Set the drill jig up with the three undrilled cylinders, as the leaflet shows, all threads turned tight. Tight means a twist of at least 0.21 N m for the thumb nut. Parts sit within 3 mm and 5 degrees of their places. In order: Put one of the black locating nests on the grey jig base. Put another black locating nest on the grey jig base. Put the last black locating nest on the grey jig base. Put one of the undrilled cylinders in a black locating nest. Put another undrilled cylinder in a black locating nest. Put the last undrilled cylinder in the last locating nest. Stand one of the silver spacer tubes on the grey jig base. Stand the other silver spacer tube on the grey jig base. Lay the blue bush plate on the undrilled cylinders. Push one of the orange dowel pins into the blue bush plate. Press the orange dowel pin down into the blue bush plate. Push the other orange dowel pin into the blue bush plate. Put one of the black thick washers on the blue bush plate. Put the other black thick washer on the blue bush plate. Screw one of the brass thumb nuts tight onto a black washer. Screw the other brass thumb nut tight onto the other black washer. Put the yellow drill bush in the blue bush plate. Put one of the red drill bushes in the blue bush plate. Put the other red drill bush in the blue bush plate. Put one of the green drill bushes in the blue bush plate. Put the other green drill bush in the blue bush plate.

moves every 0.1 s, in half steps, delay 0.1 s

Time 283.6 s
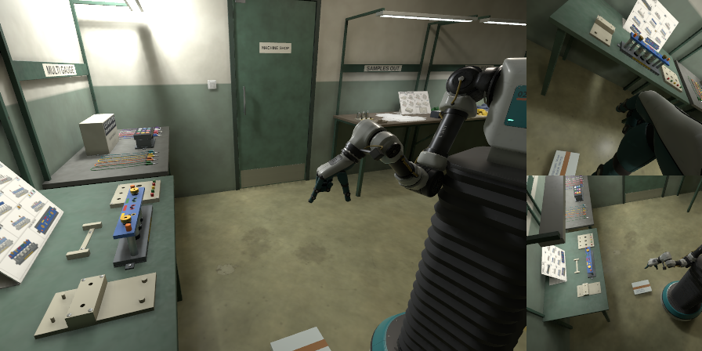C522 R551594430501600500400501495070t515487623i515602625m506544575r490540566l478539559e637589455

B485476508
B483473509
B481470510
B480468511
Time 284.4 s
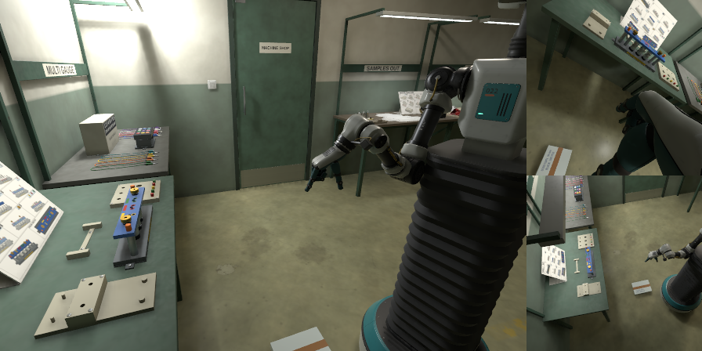C522 R551594450501600500401501490070t515487623i515602625m506544575r490540566l478539559e636589480

B474458514
B474457514
B473456515
B473456515
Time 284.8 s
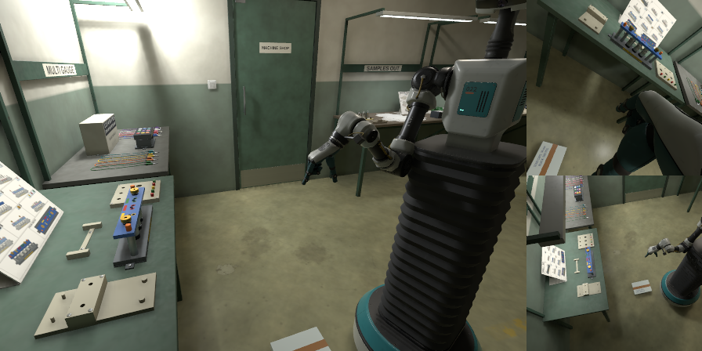C522 R550594466501600500401501485070t515487623i515602625m506544575r490540566l478539559e634589497

B473457514
B473456514
B474457514
B475458514
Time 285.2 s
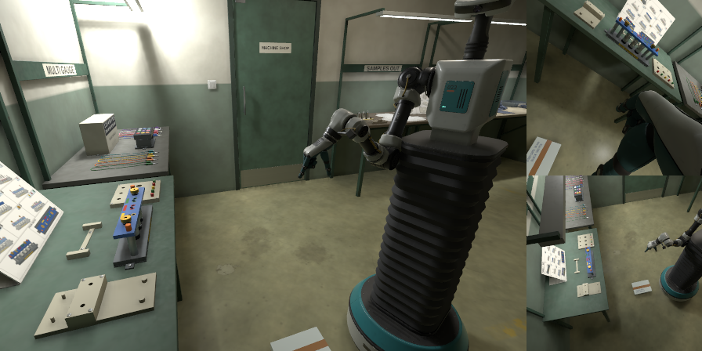C522 R549594482500600500402501481070t515487623i515602625m506544575r490540566l478539559e631589516

B475459514
B475460513
B476462513
B478464512
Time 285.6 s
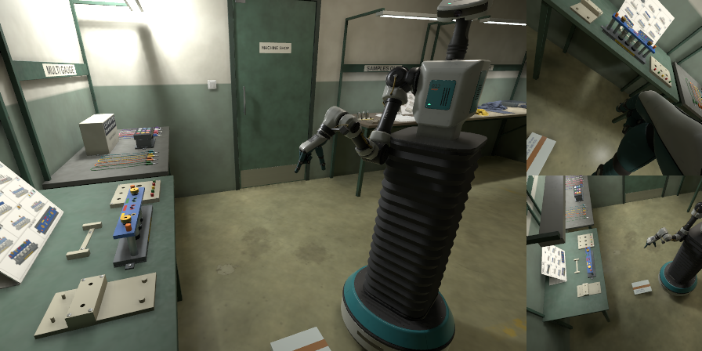C522 R547594496501600500403501477070t515487623i515602625m506544575r490540566l478539559e628589533

B479466511
B481469510
B483472510
B484475509
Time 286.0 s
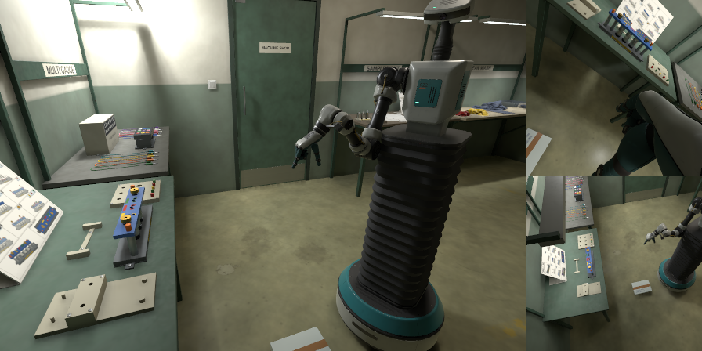C522 R545594507500600500403501474070t515487623i515602625m506544575r490540566l478539559e624589548

B486478507
B488481506
B490484505
B492488504
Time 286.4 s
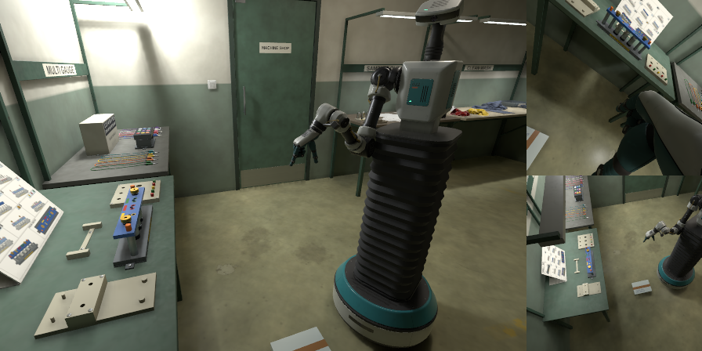C522 R543594515500600500404500472070t515487623i515602625m506544575r490540566l478539559e622589557

B495492503
B497495502
hold
B500495501
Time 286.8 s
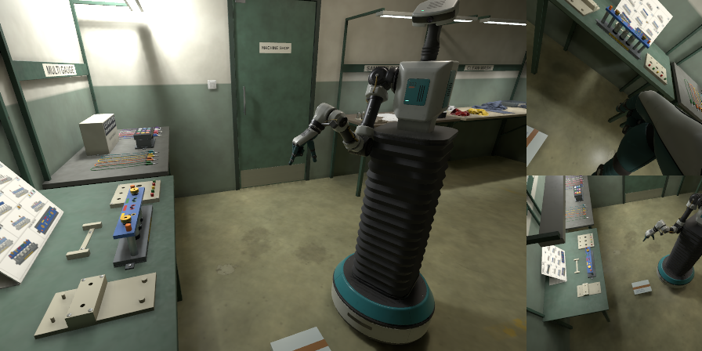C522 R543594517500600500404501472070t515487623i515602625m506544575r490540566l478539559e621589561

B501488503
B501480506
B500474508
B500467509
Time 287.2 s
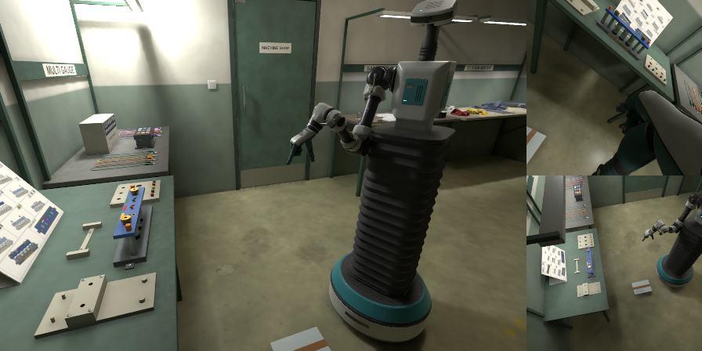C522 R541594518500600501404500471070t515487623i515602625m506544575r490540566l478539559e617589564

B501461510
B501456512
B501452513
B501448514
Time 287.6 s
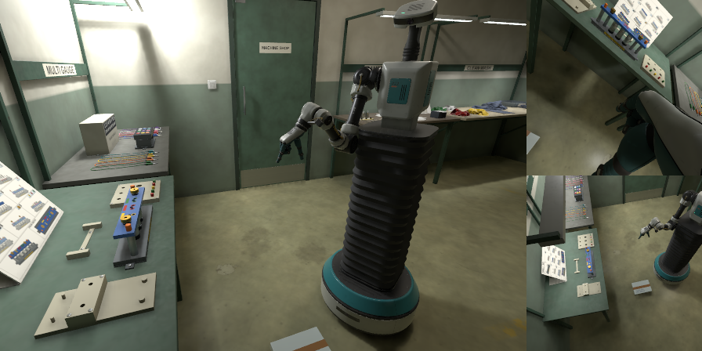C522 R528594526500600500405501467070t515487623i515602625m506544575r490540566l478539559e606589573

B502445515
B502444516
B502443516
B501443515
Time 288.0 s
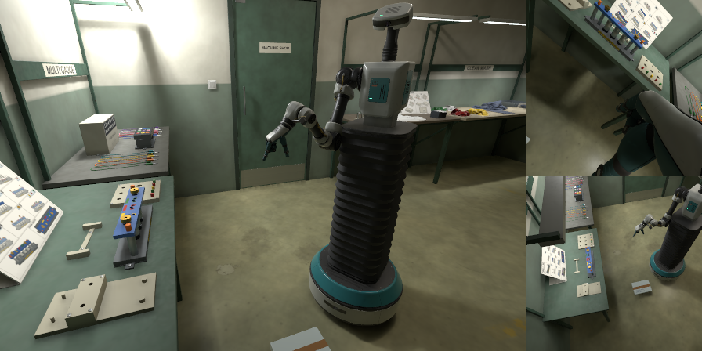C522 R513594535500600500407501463070t515487623i515602625m506544575r490540566l478539559e588589584

B501444515
B501446515
B502449514
B501453513
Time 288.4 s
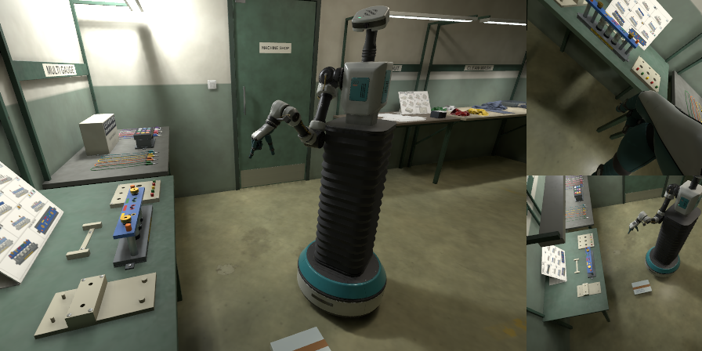C522 R497594543500600500409501459070t515487623i515602625m506544575r490540566l478539559e570589596

B501457512
B501463510
B501470508
B500476507
